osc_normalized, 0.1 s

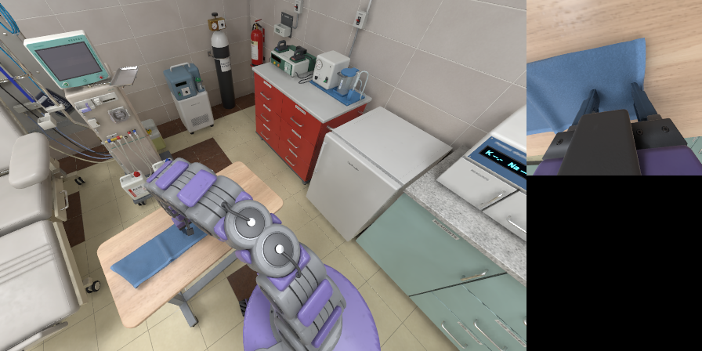R 519 271 869, 1 0 -100, 33 -95 1, 59. Base. Head -22 52. Camera 43 115 1750, 57 -23 -79, -38 -93 0

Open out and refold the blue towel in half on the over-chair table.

[-0.042, 0.128, 0.000, 0.000, 0.000, 0.000, -0.27, 0.000, 0.000, 0.000, 0.000, 0.000]
